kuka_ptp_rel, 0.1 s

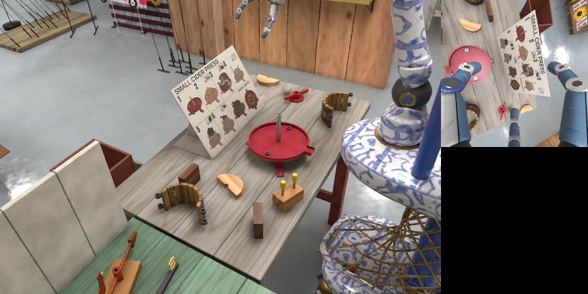R joints -8 10 -1 75 18 73 38, 552 137 446, 32 34 -88, 83 -55 9, 124, tips 0 -70 147, 61 35 147, -61 35 147. Torso joints 520. Base. Camera -197 1122 914, 55 -55 -62, -75 -66 -8

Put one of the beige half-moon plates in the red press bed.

PTP_REL {A1 0.57, A2 1.09, A3 -0.63, A4 1.04, A5 -1.11, A6 -1.80, A7 -0.64}
GRIP(108.2)
SET_thumb({thumb_x 0.0, thumb_y 1.7, thumb_z 0.0})
SET_index({index_x -3.0, index_y -1.7, index_z -0.1})
SET_middle({middle_x 3.0, middle_y -1.7, middle_z -0.1})
